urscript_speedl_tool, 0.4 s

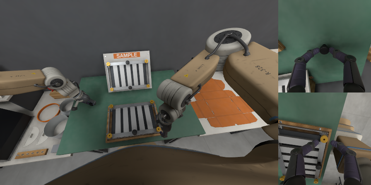R 112 524 140, 0 100 0, 26 0 -97, 32, tips 0 -25 146, 0 24 147. L -344 579 324, 2 98 18, -99 0 14, 24, tips 0 20 147, 0 -21 147. Base. Camera 607, 0 81 59, 100 0 0

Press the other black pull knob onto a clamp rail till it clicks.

speedl(in_tool([0.000, 0.000, -0.002, 0.00, 0.00, -1.83]), a=5) # right
rq_move(188) # right
set_thumb([0.000, 0.000, 0.000]) # right
set_index([0.000, 0.003, 0.000]) # right
speedl(in_tool([-0.014, -0.039, -0.044, 0.02, 0.00, 0.08]), a=5) # left
rq_move(247) # left
set_thumb([0.000, -0.092, -0.064]) # left
set_index([0.000, 0.125, -0.106]) # left
set_base([0.000, 0.000, 0.000])
